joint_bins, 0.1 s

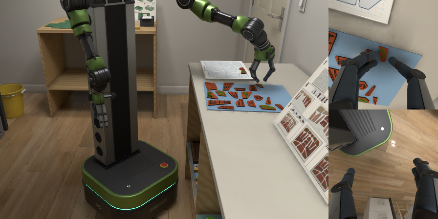R joints 1 -26 58 8 -63 13, 58 -218 650, 12 -9 -99, 94 -32 14, 126, tips 0 -75 146, 12 74 147, -12 74 147. L joints 6 14 65 -35 -54 -119, 576 328 862, 0 0 -100, 61 79 0, 23, tips 0 21 146, 12 -20 146, -12 -20 146. Torso joints 804. Base. Camera 1210 -949 1347, -63 64 -43, 71 70 1

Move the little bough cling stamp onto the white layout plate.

128 128 128 128 128 128 255 128 128 128 128 128 128 128 128 128 128 129 123 126 131 131 48 128 128 128 128 128 128 128 128 128 128 128 128 128
